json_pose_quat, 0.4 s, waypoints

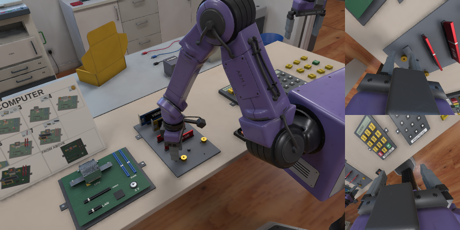R 421 -230 319, 0 0 -100, -39 -92 0, 94. L 369 354 52, 0 1 -100, 76 -65 0, 40. Base. Camera -204 612 718, 72 -32 -62, -46 -88 -8
{"right": {"position": [0.421, -0.230, 0.319], "rotation": [0.001, 0.980, -0.198, 0.001], "gripper": 0.094}, "left": {"position": [0.369, 0.354, 0.052], "rotation": [0.003, -0.908, -0.418, -0.002], "gripper": 0.040}, "base": [0.000, 0.000, 0.000]}

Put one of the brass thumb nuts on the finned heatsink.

{"left": {"position": [0.361, 0.331, 0.045], "rotation": [-0.003, -0.920, -0.391, 0.000]}}
